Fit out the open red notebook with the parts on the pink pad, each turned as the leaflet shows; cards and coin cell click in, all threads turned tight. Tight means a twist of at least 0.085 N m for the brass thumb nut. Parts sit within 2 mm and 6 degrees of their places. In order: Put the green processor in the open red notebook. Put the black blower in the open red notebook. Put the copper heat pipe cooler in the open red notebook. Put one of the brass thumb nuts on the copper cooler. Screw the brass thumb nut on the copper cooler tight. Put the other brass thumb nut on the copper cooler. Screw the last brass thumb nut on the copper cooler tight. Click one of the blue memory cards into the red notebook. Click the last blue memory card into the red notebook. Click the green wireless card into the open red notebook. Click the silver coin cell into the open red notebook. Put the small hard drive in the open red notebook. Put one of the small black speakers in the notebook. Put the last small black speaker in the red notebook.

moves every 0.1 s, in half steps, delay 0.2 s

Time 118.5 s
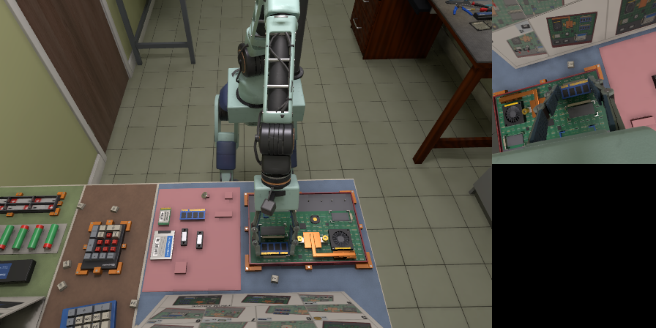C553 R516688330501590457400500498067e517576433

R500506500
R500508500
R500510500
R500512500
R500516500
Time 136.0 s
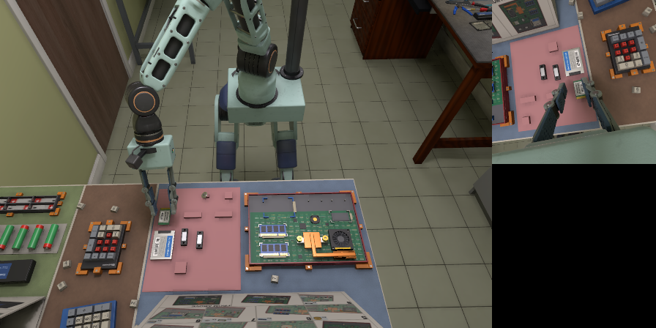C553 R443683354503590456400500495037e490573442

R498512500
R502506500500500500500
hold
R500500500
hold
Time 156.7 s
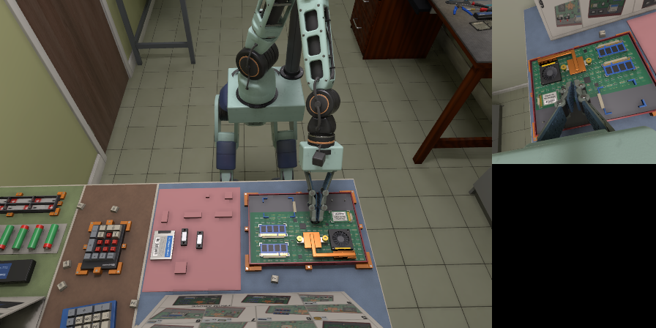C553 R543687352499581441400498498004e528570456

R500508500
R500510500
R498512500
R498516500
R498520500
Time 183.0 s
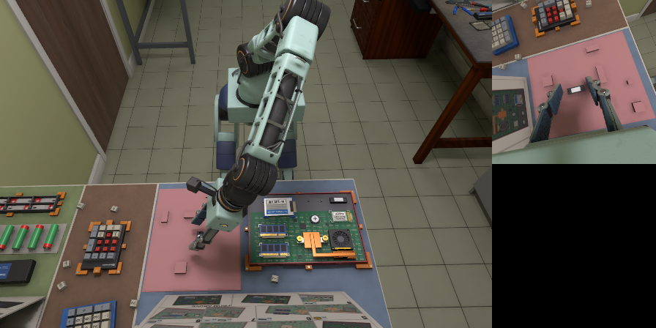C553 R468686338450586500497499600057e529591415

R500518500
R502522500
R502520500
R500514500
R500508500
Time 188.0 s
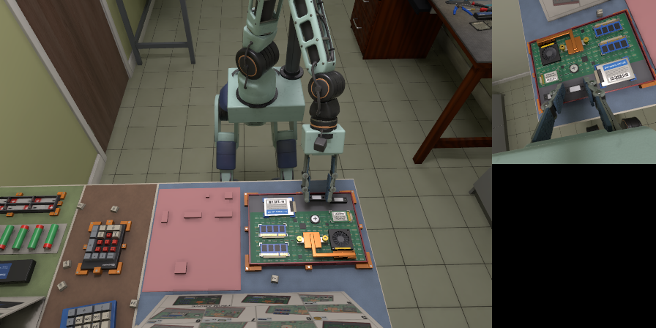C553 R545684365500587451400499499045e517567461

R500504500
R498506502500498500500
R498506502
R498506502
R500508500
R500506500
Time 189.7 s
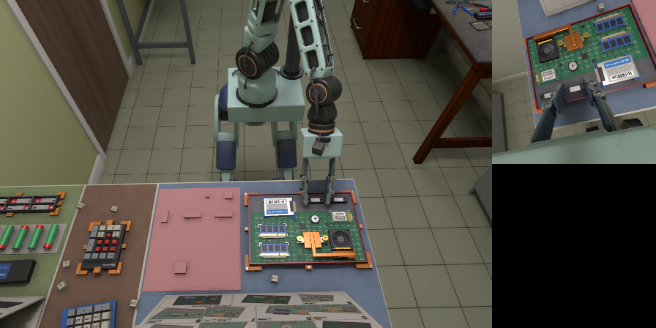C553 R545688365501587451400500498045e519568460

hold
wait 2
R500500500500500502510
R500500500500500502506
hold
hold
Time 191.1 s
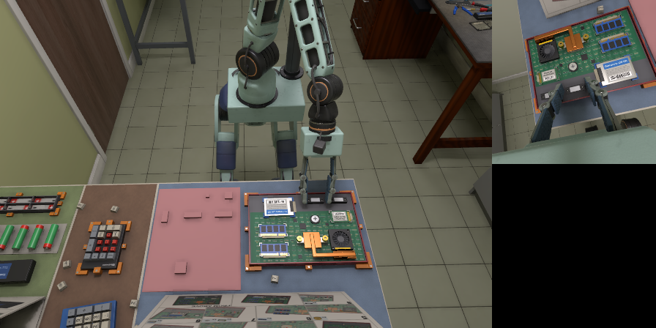C553 R545685365500587451400499498056e517567462

R493430486
R493422484500500500512
R491422480
R489422478500500500508
R491432480
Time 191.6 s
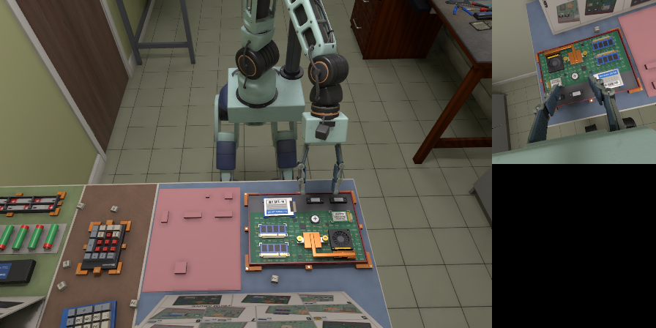C553 R543667362500587451400499498075e509566468

R493444484
R495458488
R496472492500500500500
R498486496
R500496498500500500503
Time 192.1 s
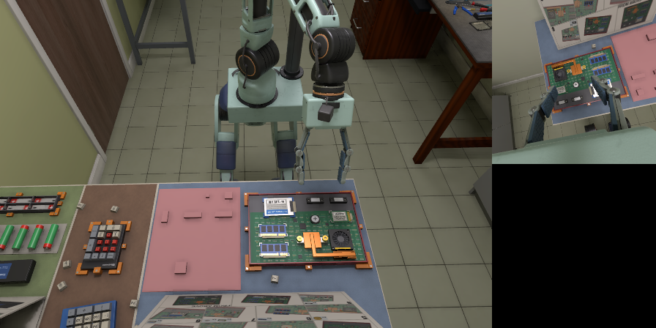C553 R541652358500587451400499498081e507566469

hold
hold
hold
hold
hold
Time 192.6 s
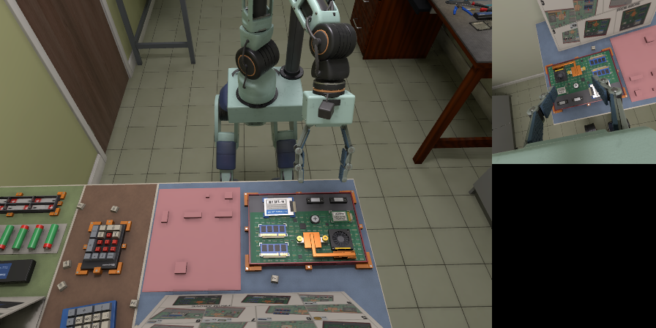C553 R541651357500587451400499498084e507566469

hold
hold
hold
hold
hold
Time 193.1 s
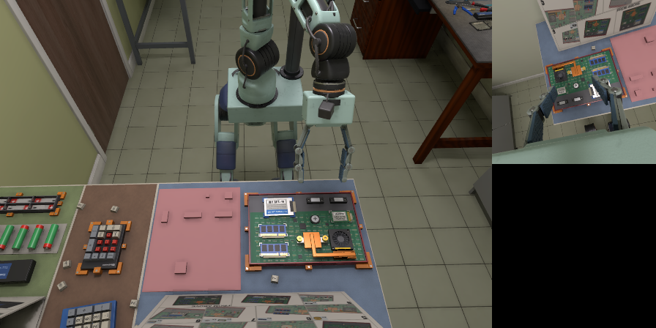C553 R541651357500587451400499498084e507566469

hold
hold
hold
hold
hold
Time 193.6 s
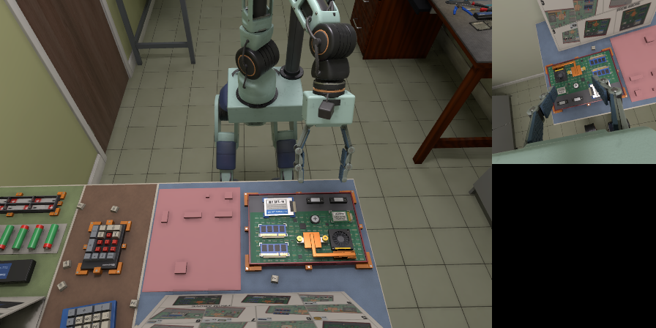C553 R541651357500587451400499498084e507566469

done
